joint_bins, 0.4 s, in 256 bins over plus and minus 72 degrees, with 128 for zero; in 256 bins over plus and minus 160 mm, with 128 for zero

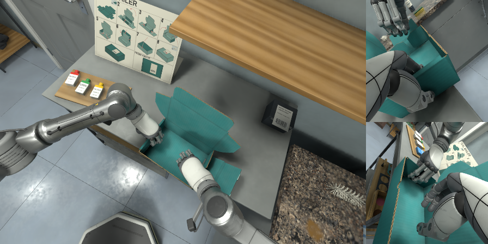R joints 101 74 -133 125 -11 -20 92, 573 -194 110, 30 -4 -95, 57 81 15, 31, tips 15 27 134, 25 74 135, 6 74 135, -12 75 131. L joints 57 25 -45 80 92 -77 -54, 646 -13 28, -3 -10 -99, 28 96 -10, 3, tips 18 -45 132, 26 -64 135, 6 -65 134, -11 -64 131. Torso joints 771. Base. Camera 452 -132 738, 41 2 -91, 31 -94 12

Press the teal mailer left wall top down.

120 116 140 145 143 85 153 77 128 128 128 128 128 128 128 128 128 128 128 128 128 128 128 128 128 128 128 0 127 128 128 128 128 128 128 128 128 128 128 128 128 128 128 128
